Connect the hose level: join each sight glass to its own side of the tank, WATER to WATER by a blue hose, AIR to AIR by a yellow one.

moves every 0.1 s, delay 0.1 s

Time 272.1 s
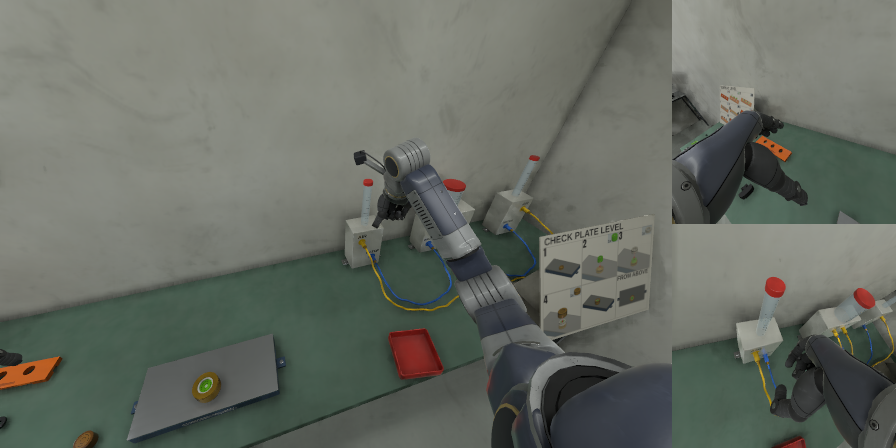C537 R531599376473596488544523587017t516524607i517569607m507543574r490540566l478539560e573593314 L371587288498587549590523463096t515512623i521394624m504394625r487393622l472396602e390609203

R502485493495483498500e507480505
R503485494495483498500e511476504
R503485494495483498500e510474504
R502485494495483497500e508475503
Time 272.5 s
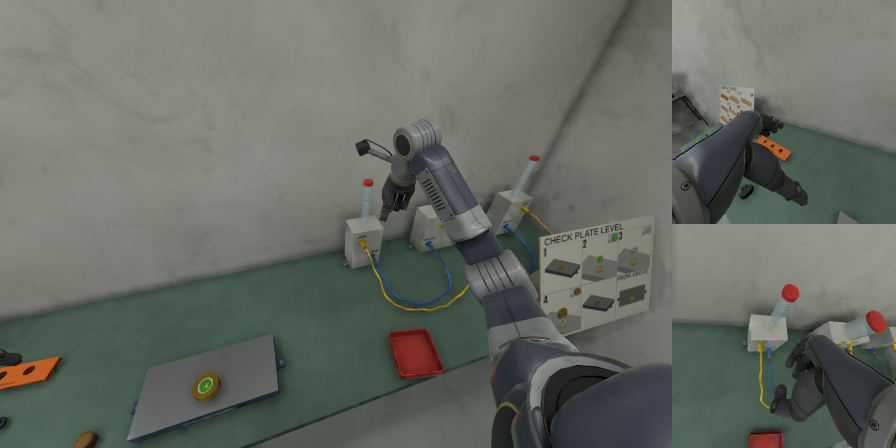C537 R532593373480595475523529593017t517524607i517569607m507543574r490540566l478539560e577585316 L371587288498587549590523463096t515512623i521394624m504394625r487393622l472396602e390609202

R503485494496483497500e507474503
R502486494496484497500e507473502
R502486494496484496500e504474502
R502487494496483496500e501476502
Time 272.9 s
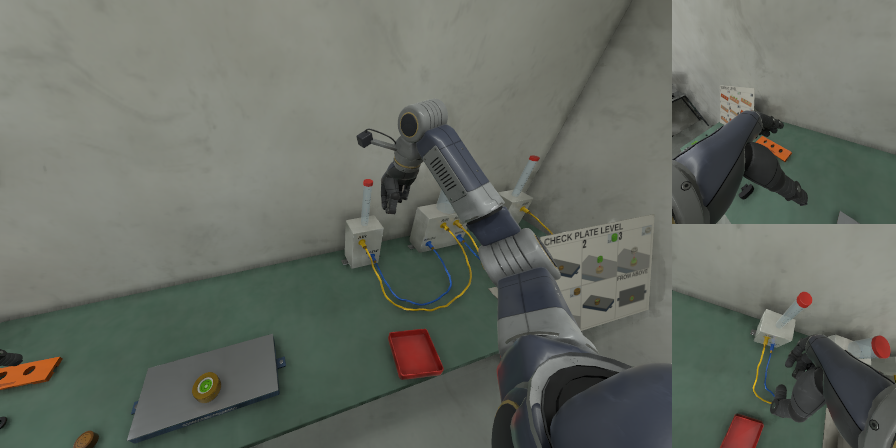C537 R533586370494593463497537593017t517524607i517569607m507543574r490540566l478539560e580573317 L371587288498587549590523463096t515512623i521394624m504394625r487393622l472396602e390609202

R501489494497484496500e501478501
R500493496498488497500e501482501
R501497497499493498500e500490500
R501498498500497499500
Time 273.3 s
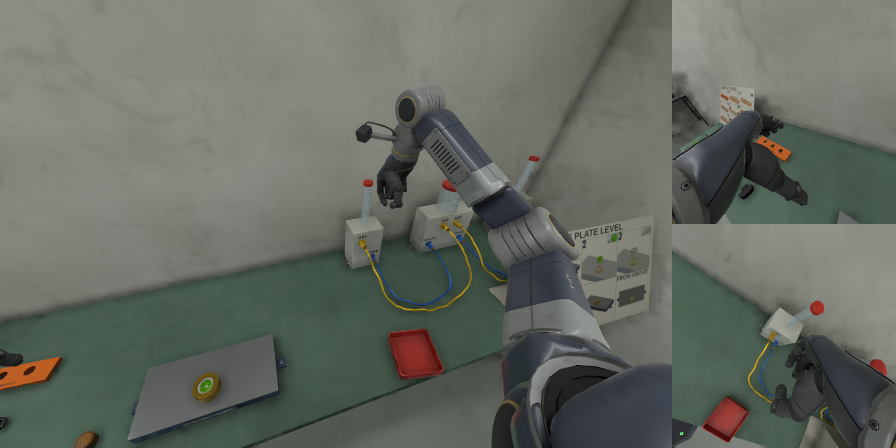C537 R534581368509591459479542588017t516524607i517569607m507543574r490540566l478539560e581563317 L371587288498587549590523463096t515512623i521394624m504394625r487393622l472396602e391609202

R501499499500499500500
hold
hold
hold
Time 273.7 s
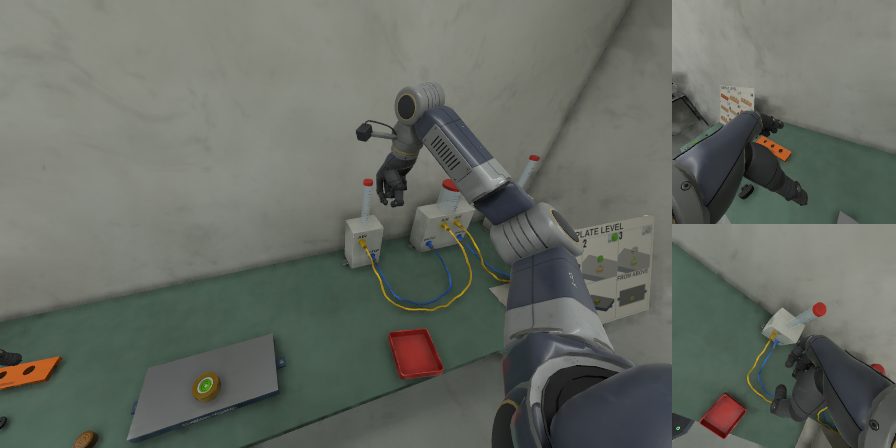C537 R534581368511591459476543587017t517524607i517569607m507543574r490540566l478539560e581562317 L371587288498587549590523463096t515512623i521394624m504394625r487393622l472396602e390609203

B499497500
B496491500
B493483500
B491477500
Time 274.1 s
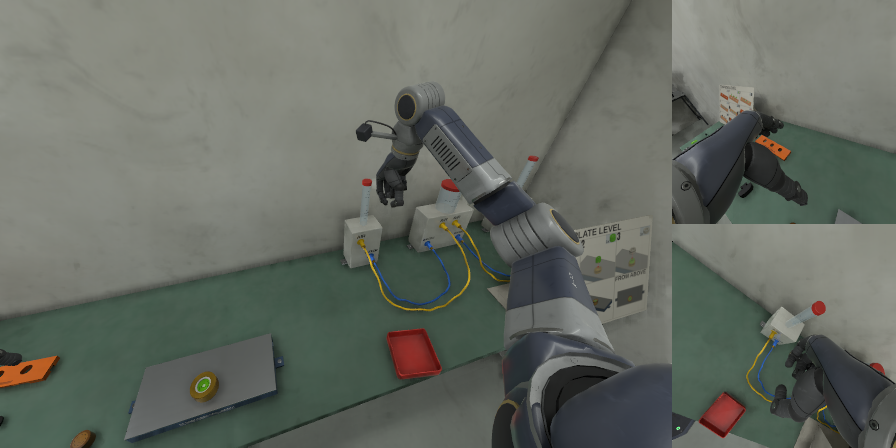C537 R535580368511590459477543587017t517524607i517569607m507543574r490540566l478539560e582562317 L371587288498587549590523463096t515512623i521394624m504394625r487393622l472396602e391609202

B489471500
B486465500
B484459500
B482455500
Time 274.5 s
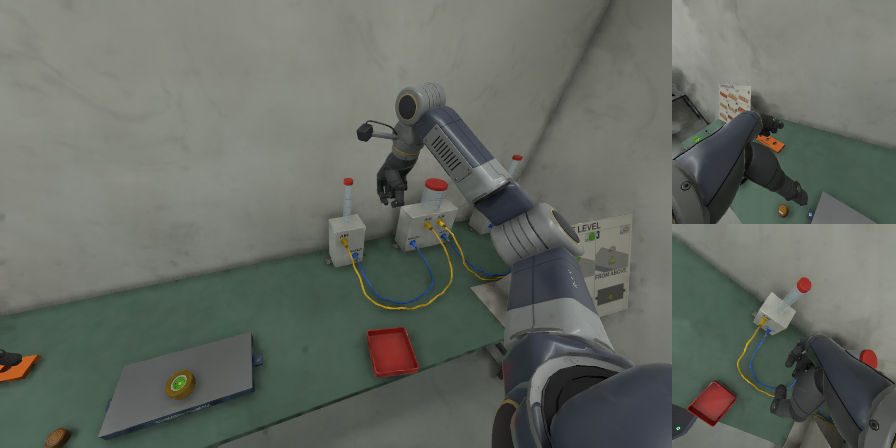C537 R535581368511591459477543587017t517524607i517569607m507543574r490540566l478539560e579562317 L371587288498587549590523463096t515512623i521394624m504394625r487393622l472396602e388608203

B480450500
B478446500
B477442500
B476440499
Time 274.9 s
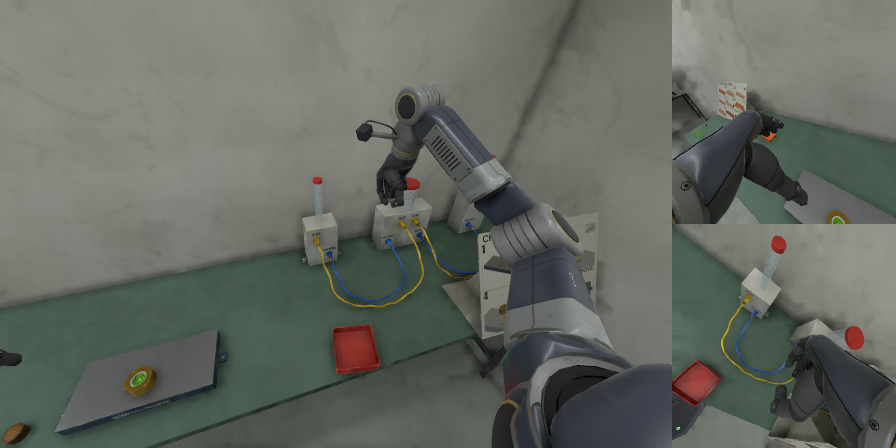C537 R535581368511591459477542587017t517524607i517569607m507543574r490540566l478539560e578562317 L371587288498587549590523463096t515512623i521394624m504394625r487393622l472396602e387609203

B475438499
B474436500
B474435500
B474435500
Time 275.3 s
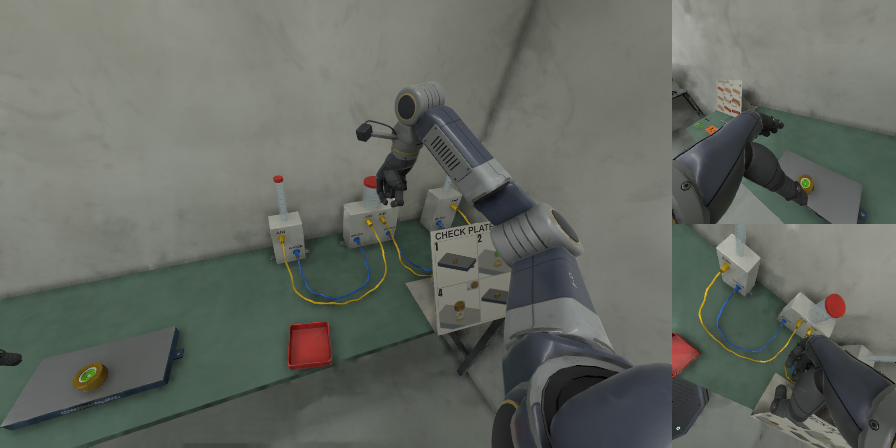C537 R535581368511591459477542587017t517524607i517569607m507543574r490540566l478539560e577562317 L371587288498587549590523463096t515512623i521394624m504394625r487393622l472396602e387609203

B474435500
B475436500
B476439499
B477442499
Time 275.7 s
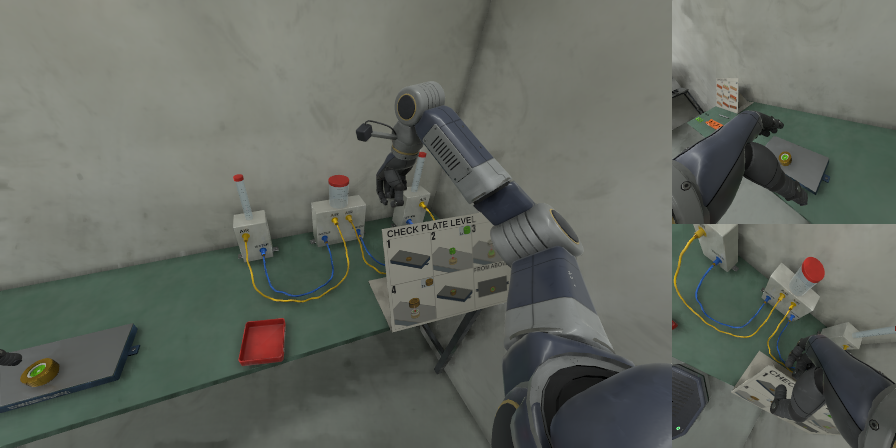C537 R534581368511591459476542587017t516524607i517569607m507543574r490540566l478539560e577562317 L371587288498587549590523463096t515512623i521394624m504394625r487393622l472396602e386609203

B478444500
B479448500
B481453500
B483458500
